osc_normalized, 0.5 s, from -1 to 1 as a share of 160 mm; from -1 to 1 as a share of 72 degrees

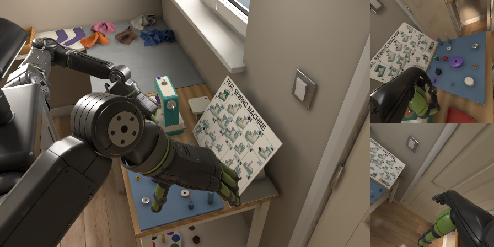R 359 -335 511, 0 0 -100, 100 0 0, 96, tips 15 -12 123, 21 106 124, 4 106 125, -13 107 122, -28 104 102. L 384 308 133, 1 0 -100, -71 70 0, 12, tips 18 -27 107, 18 -65 108, 7 -45 63, -10 -42 56, -22 -41 51. Base. Camera 261 -632 930, 22 73 -64, 96 -30 -1

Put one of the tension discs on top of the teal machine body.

[-0.002, 0.002, 0.001, 0.000, 0.000, 0.000, -1.00, 0.000, 0.000, 0.000, 0.000, 0.000, 0.000, 0.000, 0.000, 0.000, 0.000, 0.000, 0.000, 0.000, 0.000, 0.000, 0.185, 0.465, 0.507, 0.000, 0.000, 0.000, 1.00, 0.000, 0.000, 0.000, 0.000, 0.000, 0.000, 0.000, 0.000, 0.000, -0.002, -0.008, -0.004, -0.003, -0.006, -0.003, 0.000, 0.000, 0.000]
